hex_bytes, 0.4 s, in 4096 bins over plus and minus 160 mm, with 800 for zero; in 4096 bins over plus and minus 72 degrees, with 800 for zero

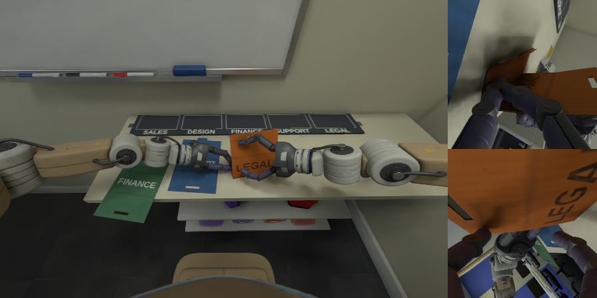R 60 392 296, -81 43 40, 10 76 -64, 71, tips 0 -44 146, 0 43 147. L 35 436 314, 92 36 13, 29 -87 39, 0, tips 0 -18 140, 0 -27 158. Base. Head 0 50. Camera 1237, 0 77 64, 100 0 0

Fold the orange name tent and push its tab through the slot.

8CE7BF8CB6DF8A09126F2800800800800800800800800800800800800FFF8007CF7D18008717F4800800800800800
